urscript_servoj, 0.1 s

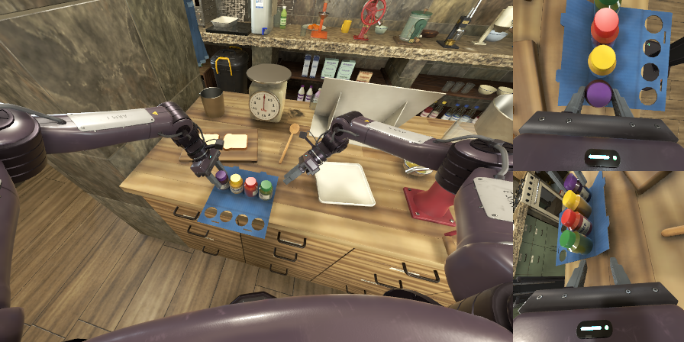R joints 80 47 -98 70 -61 47 61, 525 -176 44, -17 74 -65, 79 -30 -54, 43. L joints 101 22 -124 74 -48 38 39, 553 71 47, -15 -38 -91, -93 37 0, 49. Torso joints 780. Base. Camera 130 -10 586, 63 -8 -77, -12 -99 0
servoj([1.3948, 0.8138, -1.7147, 1.2205, -1.0622, 0.8187, 1.0710]) # right
rq_move(155) # right
servoj([1.7631, 0.3822, -2.1725, 1.2871, -0.8295, 0.6576, 0.6818]) # left
rq_move(143) # left
set_torso([0.780])
set_base([0.000, 0.000, 0.0000])

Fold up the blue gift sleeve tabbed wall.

servoj([1.3561, 0.7739, -1.6933, 1.1786, -1.0338, 0.8232, 1.1005]) # right
servoj([1.7470, 0.3742, -2.1746, 1.2804, -0.8203, 0.6477, 0.6842]) # left
rq_move(165) # left
set_base([0.000, 0.000, 0.0002])
